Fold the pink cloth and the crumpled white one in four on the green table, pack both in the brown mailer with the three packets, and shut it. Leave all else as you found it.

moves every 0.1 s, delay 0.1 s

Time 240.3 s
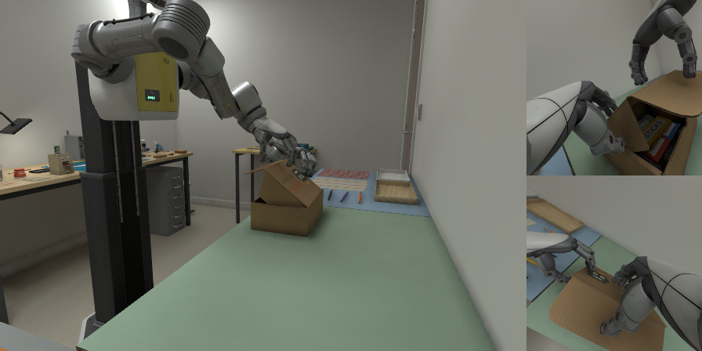C511 R510537507499599515594506465079t511504634i525599636m506599635r488599631e454454430 L531554526493578438443548567051t513483634i525415636m507415635r489415631e479506647

Li499503500
R499499499
hold
R498501499 Lt499503500i499500500m500497500r500496500
R497507499 Lt499507500i499495500m500493500r500493500
R497512499500499500500 Lt498509500i500490500m500490500r500490500
R496514499 Lt498511500i500486500m500489500r500489500
R496511500500499500500 L504496501501501500500i500488499
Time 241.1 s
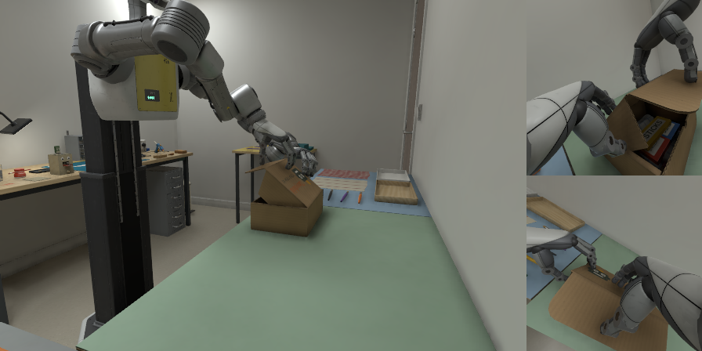C511 R510540506499599515594507466079t511504634i525599636m506599635r488599631e454457430 L531554526493578438443548567063t512489634i524410636m507409635r489408631e479506647

Rt500499500 L515490505i500495499
Rt500505500i500497500m500498500r500496500 L522488504504503502500i501500500
R499501499t500507500m500497500r500495500 L522494496508506505500
Rt500506500i500497500 L520499489512507506500
Rt500504500 L518501488514508506500
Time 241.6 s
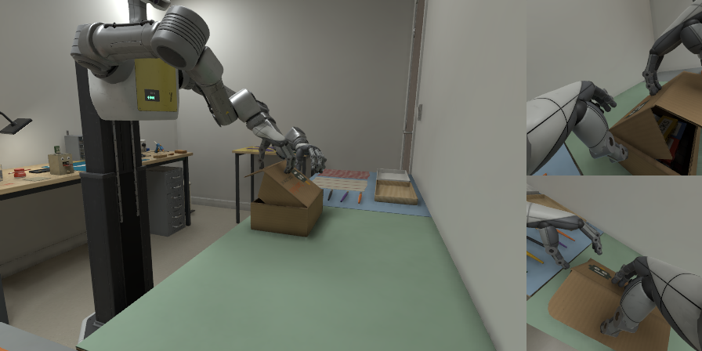C511 R509542506499599515594506467076t511506634i525597636m506600635r488596631e453459430 L539551526487582444446541573079t511497634i525401635m507401635r489401631e490493643

Rt499503500 L516501488513508506500
R498499500t499502500 L515501487513508507500
Rt499500500i500501500m500499500 L515502487514508507500
Rt499499500i500502500 L515503487514508506500
Rt499498500m500500501 L512508487512507505500
